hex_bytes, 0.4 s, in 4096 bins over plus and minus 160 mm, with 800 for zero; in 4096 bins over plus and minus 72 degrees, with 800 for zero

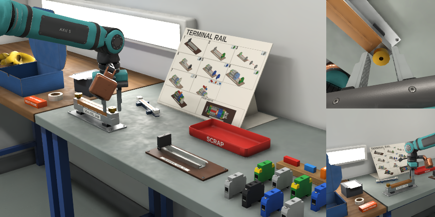R -185 562 1679, 0 100 0, 99 0 14, 36. Camera 635, -1 32 95, 100 3 0

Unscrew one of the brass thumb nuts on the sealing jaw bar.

8088058007FF800804FDE
